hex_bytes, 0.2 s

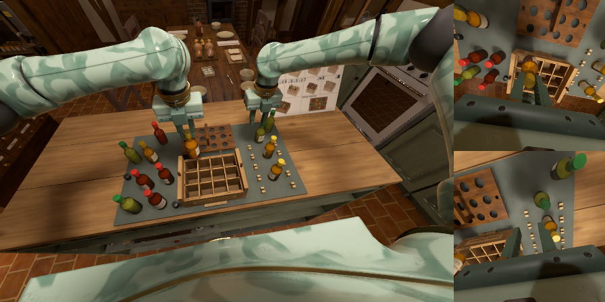R 114 398 417, -1 100 0, 99 1 16, 34. L -116 337 301, -1 100 0, 99 1 16, 20. Base. Camera 573, 0 82 57, 100 0 0

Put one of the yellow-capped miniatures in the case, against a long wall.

92892C824800800800B177439028BF800800800FFE800800800
